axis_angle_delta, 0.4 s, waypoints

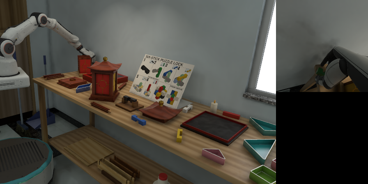R 814 336 32, 9 13 -99, 93 -37 3, 26, tips 22 33 177, 22 100 178, 9 61 106, -14 57 94, -30 55 85. Base. Camera -137 -1795 585, 55 77 -33, 82 -57 5

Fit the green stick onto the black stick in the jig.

position: 0.0 0.0 -0.9; rotation: 0.28 -0.96 0.02 0.1; gripper: 2.7; thumb: 0.0 0.0 0.0; index: 0.0 0.1 0.0; middle: 0.0 0.0 0.0; ring: 0.0 0.0 0.0; little: 0.0 0.0 0.0
base: 0.0 0.0 0.0
